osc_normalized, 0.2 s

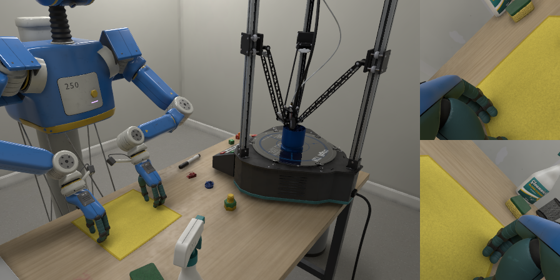R 480 -228 15, 1 0 -100, 100 -3 1, 33, tips 14 23 124, 21 71 125, 4 71 125. L 485 -18 15, 1 0 -100, -100 3 -1, 33, tips 15 -23 124, 21 -71 125, 4 -71 125. Base. Camera 1169 -613 644, -54 73 -41, 80 60 2

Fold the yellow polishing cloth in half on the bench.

[0.000, 0.000, 0.000, 0.000, 0.000, 0.000, 0.31, 0.000, 0.000, 0.000, 0.000, 0.000, 0.000, 0.000, 0.000, 0.000, 0.002, 0.000, -0.001, 0.000, -0.003, 0.007, 0.30, 0.000, 0.000, 0.000, 0.000, 0.000, 0.000, 0.000, 0.000, 0.000, 0.000, 0.000, 0.000]
